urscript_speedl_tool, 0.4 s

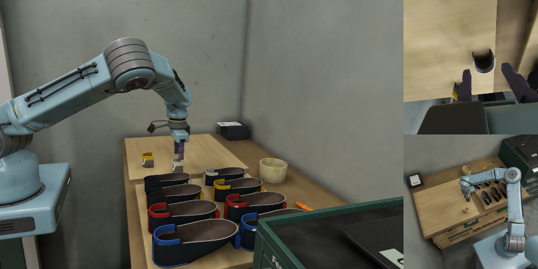R -79 339 945, -1 100 -1, 33 -1 -95, 51. Camera 416, 1 28 96, 100 -3 0

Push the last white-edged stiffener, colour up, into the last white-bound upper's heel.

speedl(in_tool([0.003, 0.013, 0.037, 0.00, 0.00, 0.02]), a=5)
rq_move(73)
